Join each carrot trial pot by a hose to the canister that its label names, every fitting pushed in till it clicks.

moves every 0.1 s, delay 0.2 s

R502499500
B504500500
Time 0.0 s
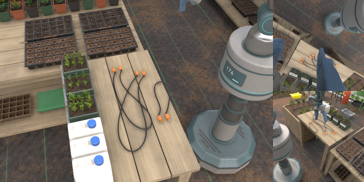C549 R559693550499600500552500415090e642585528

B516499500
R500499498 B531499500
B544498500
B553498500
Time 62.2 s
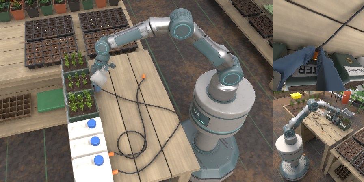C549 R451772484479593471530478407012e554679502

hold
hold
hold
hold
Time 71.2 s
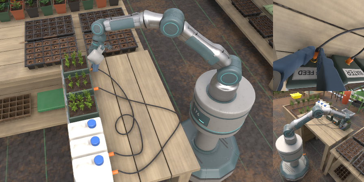C549 R443773521481594471530478407012e547691519

R491499497500500502500
R491499497
R489499497500500503500
R487499497
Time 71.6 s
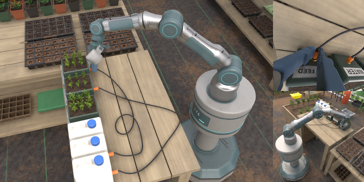C549 R442772520481594471530477407012e545693519

R485499496
R485499496500500504500
R486498496
hold
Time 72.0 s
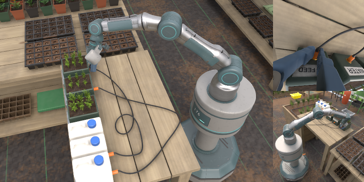C549 R441772520482594471530477407012e544695519

R491499498500500503500
R496499499500500502500
R499499500
R502499500500500501500
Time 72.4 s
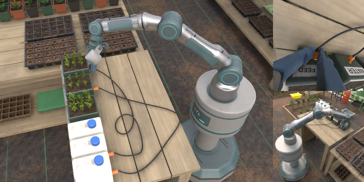C549 R441772520481594471530477407012e544694519

R502499500
hold
R502499500
hold
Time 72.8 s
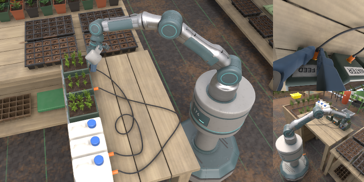C549 R441772520481594471530477407012e545693519

hold
R502499500
R501499499501500500513
hold
R501499499500500500500
hold
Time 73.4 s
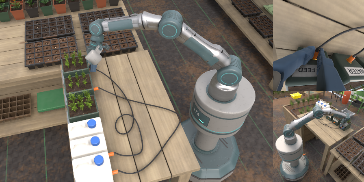C549 R441772520480594471530478407015e545692519

R502498501
R503494502
R504488503
R508477506
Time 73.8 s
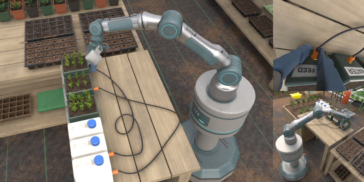C549 R441772520481594471530478407025e545692519

R513468509
R525463508501499500500
R535461506501497500500
R543463501501496501500
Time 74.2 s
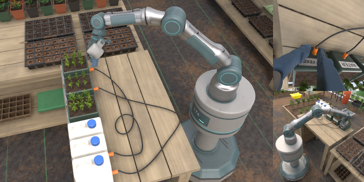C549 R445762523480594471530478407025e549688520

R546469496502496501497
R547476487504496501500
R548484479505495502500
R547491473504494502500
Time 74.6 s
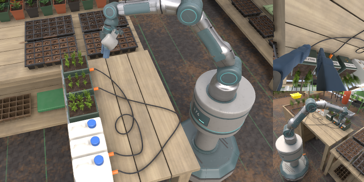C549 R466747522480594474536482409022e570668516

R547495470503494501500
R546498468501494499500
R546499467499494498500
R546499467497493496500
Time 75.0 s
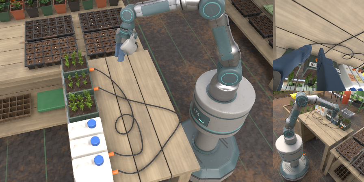C549 R484745511479595477544488411022e585659510

R546498466496493495500
R546498466495493495500
R546499466496494495500
R546499467497495496500
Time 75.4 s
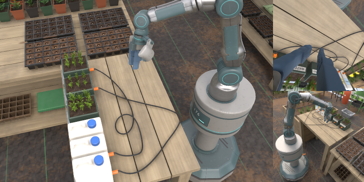C549 R506745494487595470553481417022e604652504

R543498469497496498500
R533498476498497499500
R521499484499498499500
R511499491
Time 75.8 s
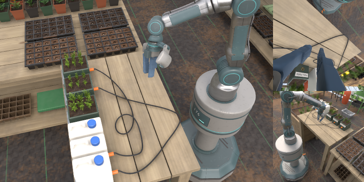C549 R522745483491594467557477421022e615650502

R506498496
hold
hold
hold
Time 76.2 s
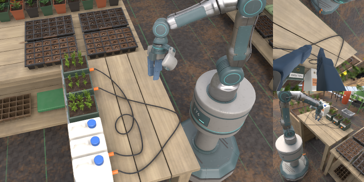C549 R526745479492594466557477421022e620650502

R501499500
B499500500
B493502500
B481505500
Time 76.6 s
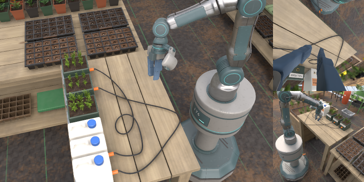C549 R526745479492594466557476422022e620650502

B468509500
B457512500
R502499500500500500500 B449514500
B444516500
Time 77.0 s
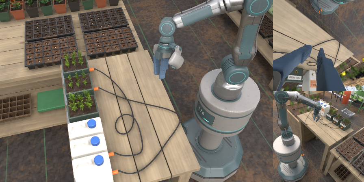C549 R539745483493594466557476422022e633650506

B442517501
B443516501
B448514500
B456512500
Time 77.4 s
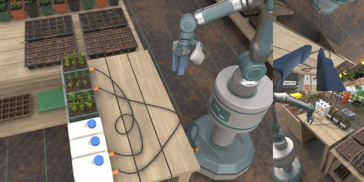C549 R561745489493594466557476422022e651650511

B466509500
R500499499 B479506500
hold
hold
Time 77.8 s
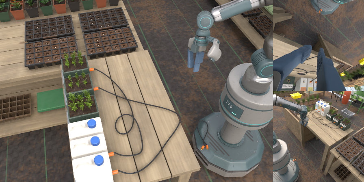C549 R580745494493594466557476422022e672650517

hold
hold
hold
hold
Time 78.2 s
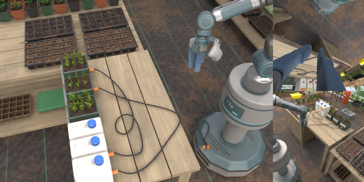C549 R579745494493594466557476422022e672650517

R502509500500500500503
R502521499500500500503
R503533499500499499500
R504541499500498499500
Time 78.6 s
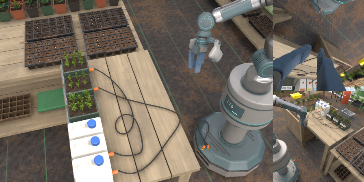C549 R580748494493594466557476422025e672650517

R504547498500498499500
R504549498501497498500
R505550499501496497500
R505550499501495497500
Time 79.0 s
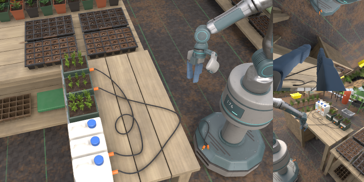C549 R581770493497594467560475424025e658652516

R505550499501495496500
R505550498501494496500
R505550499501494496500
R506550499501494496500
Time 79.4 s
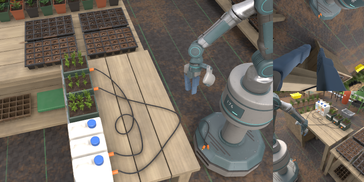C549 R583793493506595468564472429025e639658515

R506550498501494496500
R506550498501494495500
R507550499501494495500
R507550499501494496500
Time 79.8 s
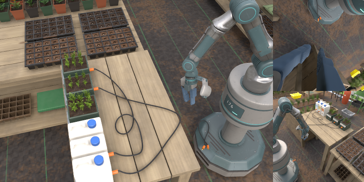C549 R585816492516594470568468435025e618670514

R508550499501495497500
R507550498501496497500
R508549498501496498500
R508549498501496498500
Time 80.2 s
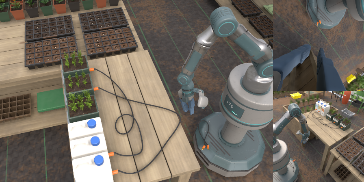C549 R587836492524593473571464439025e604683512

R509550498
R509550498500499500500
R509549499
R508549499
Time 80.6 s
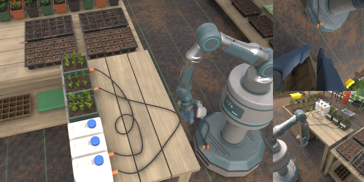C549 R591859491528593475572462442025e590703509

R510549499
R512549499
R515548500
R517547501
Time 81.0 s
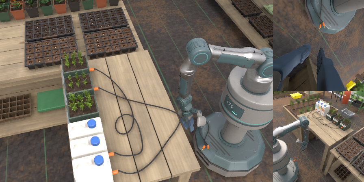C549 R595881491529593475573462443025e582724507

R521545502
R525544504
R528541506
R529537507
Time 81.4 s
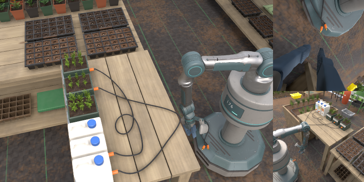C549 R604902491529593476573462443025e578745506

R528532507500500502500
R527528506
R523525505
R520523504
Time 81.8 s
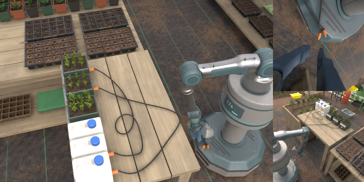C549 R616918494529593475573462443025e578764508

R516520502
R512519499
R509516497
R506513497
